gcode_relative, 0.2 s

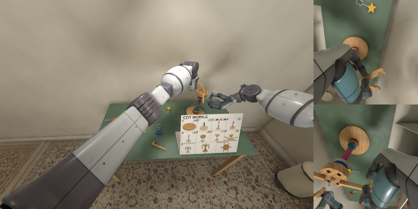R 744 -415 274, 52 85 -10, -14 -3 -99, 8, tips 24 38 133, 26 79 135, 9 54 93. L 914 -373 312, 59 -74 -34, 29 -20 94, 0, tips 25 -43 133, 28 -70 136, 9 -55 79. Base. Head -2 43. Camera 160 -4 789, 73 -3 -69, -4 -100 0

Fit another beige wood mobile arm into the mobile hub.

T1 G91 G1 X0.0 Y0.0 Z0.0 A0.0 B0.0 C0.0 S8.3
T2 G91 G1 X0.1 Y1.3 Z-4.2 A0.0 B-0.2 C0.4 S0.0
